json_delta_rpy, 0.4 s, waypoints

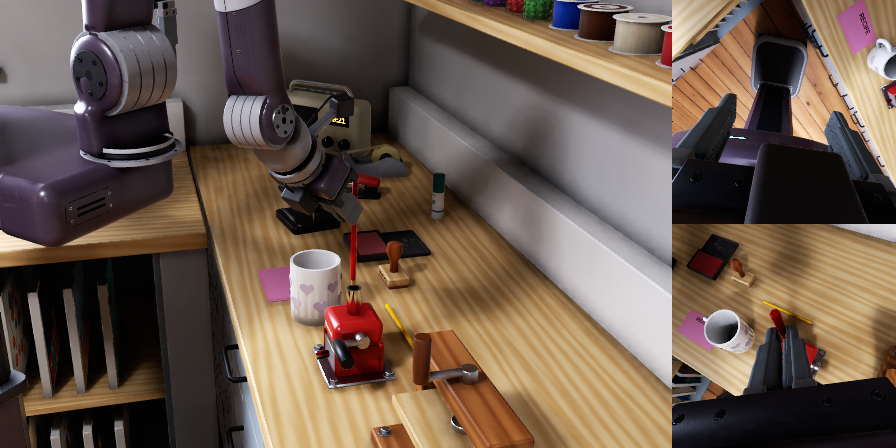R 200 -434 244, 70 -11 -71, -16 -99 0, 7. L 286 -5 399, 0 0 -100, 0 -100 0, 94. Camera -677 -944 645, 79 48 -38, 52 -86 0

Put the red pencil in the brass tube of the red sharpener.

{"right": {"position": {"x": 0.0, "y": 0.0, "z": -12.0}, "rotation": {"roll": -0.6, "pitch": -0.2, "yaw": 0.0}, "grip": 0.00}, "left": {"position": {"x": 0.1, "y": 0.7, "z": -0.1}}}
